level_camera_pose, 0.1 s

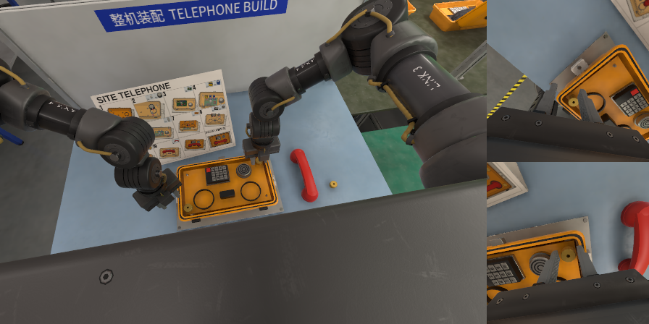R 55 665 339, 0 100 0, 98 0 21, 34. L -226 628 184, 0 100 0, 72 0 70, 40. Base. Camera 1560, 0 90 45, 100 0 0
R514666335500600500598500521034 L444657296500600500572500570040 B500500500

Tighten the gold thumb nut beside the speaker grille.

R514666335500600499570500571034
